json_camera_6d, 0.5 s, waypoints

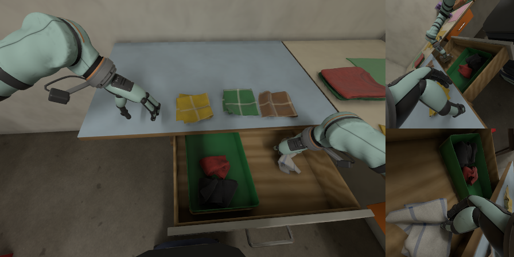R 319 74 552, 32 18 93, -93 24 27, 0, tips 13 32 105, 18 45 106, 3 45 106. L -135 -32 408, -3 58 82, -100 -2 -2, 51, tips 13 -8 104, 17 -71 105, 4 -71 105. Base. Head -5 38. Camera 567, 2 -58 -82
{"right": {"position": [0.319, 0.074, 0.552], "rotation": [0.173, 0.953, -0.248, -0.933, 0.239, 0.269], "gripper": 0.000, "thumb": [0.013, 0.032, 0.105], "index": [0.018, 0.045, 0.106], "middle": [0.003, 0.045, 0.106]}, "left": {"position": [-0.135, -0.032, 0.408], "rotation": [-0.009, 0.817, -0.577, -1.000, -0.023, -0.017], "gripper": 0.051, "thumb": [0.013, -0.008, 0.104], "index": [0.017, -0.071, 0.105], "middle": [0.004, -0.071, 0.105]}, "base": [0.000, 0.000, 0.000], "head": [-0.087, 0.664]}

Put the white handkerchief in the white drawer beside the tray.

{"right": {"position": [0.289, 0.090, 0.571], "rotation": [0.202, 0.945, -0.256, -0.897, 0.283, 0.340], "gripper": 0.000, "thumb": [0.015, 0.049, 0.099], "index": [0.016, 0.034, 0.101], "middle": [0.003, 0.039, 0.102]}, "left": {"position": [-0.135, -0.032, 0.408], "rotation": [-0.009, 0.817, -0.577, -1.000, -0.023, -0.017], "gripper": 0.051, "thumb": [0.013, -0.007, 0.104], "index": [0.017, -0.071, 0.105], "middle": [0.004, -0.071, 0.105]}, "base": [0.000, 0.000, 0.000], "head": [-0.088, 0.664]}
